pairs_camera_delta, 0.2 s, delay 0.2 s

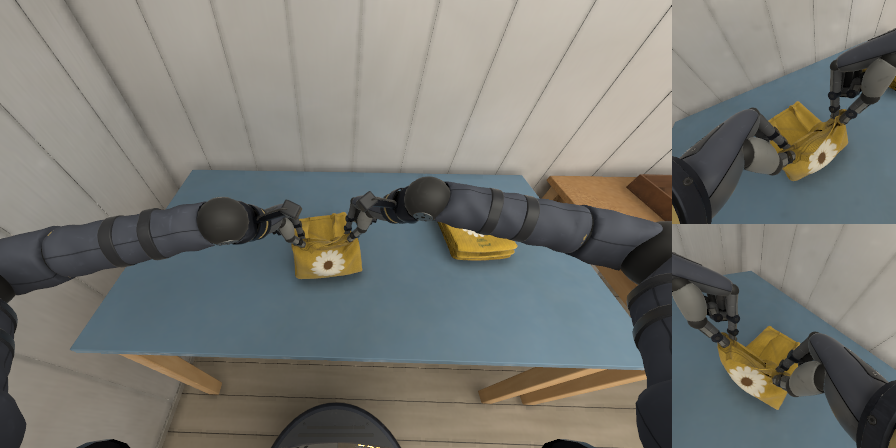R 34 23 592, -34 71 62, -36 -70 61, 0, tips 17 38 125, 19 53 126, 6 45 63, -10 43 56, -22 42 50. L -81 36 582, 36 63 69, -6 75 -65, 0, tips 17 -38 125, 17 -52 126, 6 -45 63, -10 -43 56, -22 -42 51. Base. Head 0 48. Camera 627, 0 -67 -74

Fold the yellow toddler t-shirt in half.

R: position x=-9 y=-34 z=+34 rotation rx=-0.8 ry=+0.2 rz=-0.2 thumb thumb_x=+0 thumb_y=+17 thumb_z=-6 index index_x=+0 index_y=-16 index_z=-7 middle middle_x=+0 middle_y=-1 middle_z=+0 ring ring_x=-1 ring_y=+0 ring_z=+0 little little_x=+0 little_y=+0 little_z=+0 | L: position x=-9 y=-33 z=+34 rotation rx=-0.9 ry=-0.4 rz=-0.3 grip=+1 thumb thumb_x=+1 thumb_y=-27 thumb_z=-12 index index_x=+6 index_y=+27 index_z=-14 middle middle_x=+0 middle_y=+1 middle_z=+1 ring ring_x=+0 ring_y=+0 ring_z=+0 little little_x=+0 little_y=+0 little_z=+0 | head pan=+0.0 tilt=-0.1
